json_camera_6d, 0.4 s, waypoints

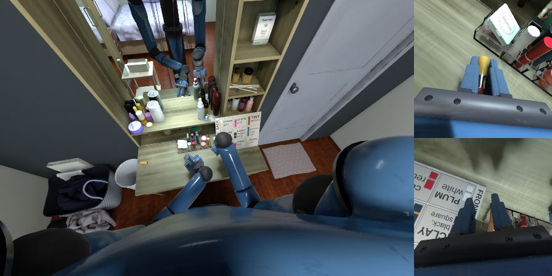R 75 70 823, 2 27 96, -76 63 -16, 30. L -121 124 865, -50 -23 83, 76 -59 29, 18. Base. Camera 828, 0 -53 -85
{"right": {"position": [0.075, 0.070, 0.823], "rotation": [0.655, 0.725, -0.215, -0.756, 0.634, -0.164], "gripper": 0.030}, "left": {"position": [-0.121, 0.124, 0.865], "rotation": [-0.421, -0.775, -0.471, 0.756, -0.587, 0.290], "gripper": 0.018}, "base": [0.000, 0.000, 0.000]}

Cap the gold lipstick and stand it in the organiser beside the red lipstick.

{"right": {"position": [0.075, 0.071, 0.823], "rotation": [0.653, 0.726, -0.217, -0.757, 0.633, -0.163], "gripper": 0.030}, "left": {"position": [-0.121, 0.128, 0.872], "rotation": [-0.425, -0.768, -0.479, 0.751, -0.594, 0.288], "gripper": 0.031}, "base": [0.000, 0.000, 0.000]}
